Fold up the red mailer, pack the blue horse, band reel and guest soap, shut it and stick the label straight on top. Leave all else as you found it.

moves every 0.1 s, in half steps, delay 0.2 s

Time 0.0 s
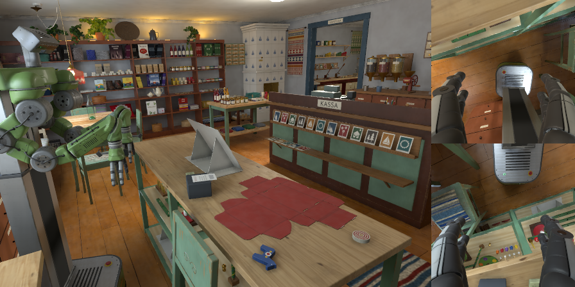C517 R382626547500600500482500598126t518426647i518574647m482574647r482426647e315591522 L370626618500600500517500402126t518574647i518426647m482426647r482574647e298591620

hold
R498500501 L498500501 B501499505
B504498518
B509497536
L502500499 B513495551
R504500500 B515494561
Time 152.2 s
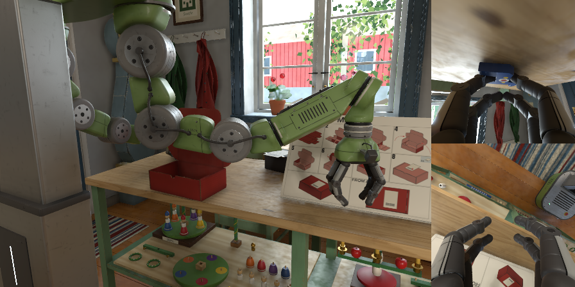C512 R580573425500600500400500503039t518472647i518528647m482527647r482472647e506535426 L448593639504569573400500505021t519518646i518481646m482493642r482507643e403543526

L429504419472500502500
L437502425472500502500
L443504433474500502500
L453504445478498502500
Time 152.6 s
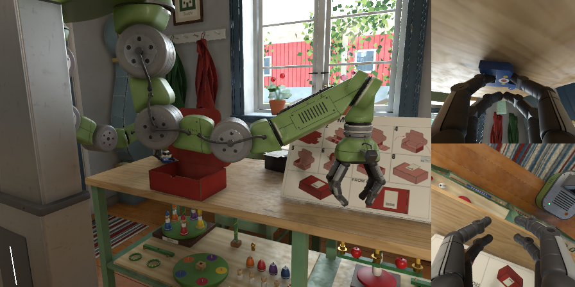C512 R580573425500600500400500503039t518472647i518528647m482527647r482472647e506535426 L435593622503580560400500505021t519518646i518481646m482493642r482507643e394548515

L461504455482498502500
L476504474488500500500
hold
hold
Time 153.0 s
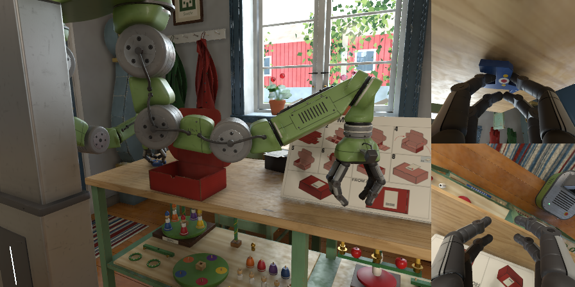C512 R580573425500600500400500503039t518472647i518528647m482527647r482472647e506535426 L426594611502588548400500505021t519518646i518481646m482493642r482507643e389548510

L496502498
hold
hold
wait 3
Lt500496499i500507498
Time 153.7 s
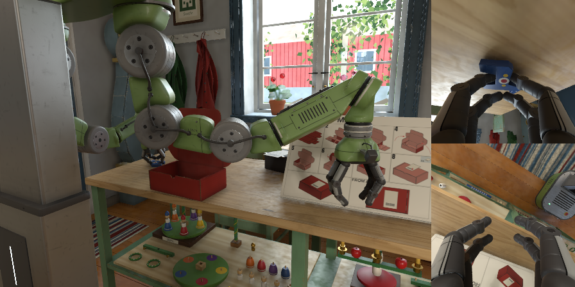C512 R580573425500600500400500503039t518472647i518528647m482527647r482472647e506535426 L426594611503588547400500505021t519518646i518481646m482493642r482507643e388548509

L496500498t499500500i500501500m500501500r500499500
L496498498t500501500i500499500m500499500r500501500
L496494498498500500500t500501500i500498500m500498500r500502500
L496478500484500502500t500502500i500498500m500497500r500503500
L498464502470506504500t500503499i500497499m500496500r500504500
L498464502462524507500t500508500i500492500m500486502r500514502
L498478498458544509500t500513500i500487500m500479503r500521503
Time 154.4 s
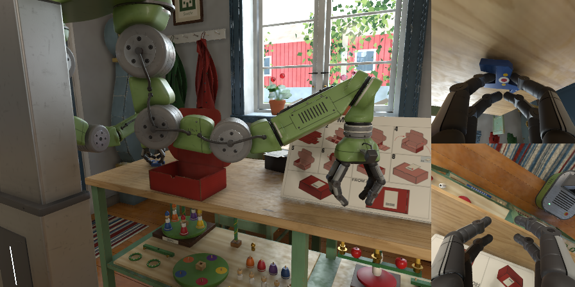C512 R580573425500600500400500503039t518472647i518528647m482527647r482472647e506535426 L426591611502592540400500505026t519520647i518479646m482491642r482509643e390543515

L500488496462560511500t500517500i500483500m500475503r500525503
L500492494468568512500t500518500i500481500m500475502r500524502
L500494490476572510500t500519500i500480500m500477501r500522501
L500496488482576508500t500518500i500480500m500479500r500521500
